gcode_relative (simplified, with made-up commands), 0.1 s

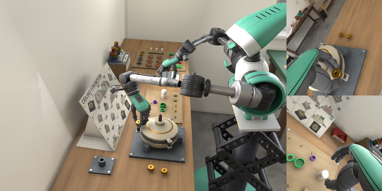R 442 -209 151, 0 1 -100, 100 1 0, 51, tips 15 14 124, 23 80 125, 6 80 125, -10 40 66, -22 39 60. L 566 183 102, 0 1 -100, 76 -66 -1, 22, tips 15 -27 124, 24 -65 125, 6 -63 126, -10 -40 66, -22 -39 59. Base. Camera 456 1283 926, 7 -85 -52, -99 -10 3

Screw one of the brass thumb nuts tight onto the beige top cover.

T1 G91 G1 X0.0 Y0.0 Z0.0 A0.0 B0.0 C0.0 S51.2
T2 G91 G1 X0.0 Y0.0 Z0.0 A0.0 B0.0 C-11.6 S4.3
T2 M100 (thumb) 0.5 -4.1 -1.0
T2 M100 (index) -0.1 1.9 -0.4
T2 M100 (middle) 0.0 1.3 -0.2
T2 M100 (ring) 0.0 0.0 -1.6
T2 M100 (little) 0.4 0.0 -1.5
